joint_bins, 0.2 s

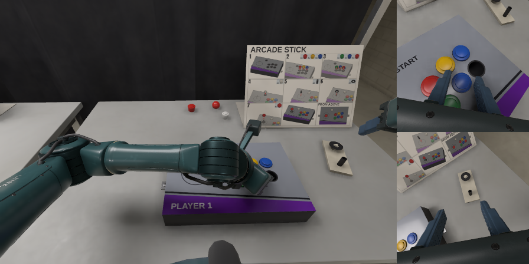R joints 50 68 -26 132 -120 102 60, 436 -336 210, 60 -16 -78, -26 -96 -1, 60. L joints 65 16 -80 116 -144 74 51, 415 -103 75, 48 -49 -72, -72 -70 0, 40. Torso joints 368. Base. Camera 113 10 454, 76 9 -65, 11 -99 0

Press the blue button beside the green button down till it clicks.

128 128 128 128 128 128 128 139 131 127 131 129 133 132 128 111 128 128 128 128
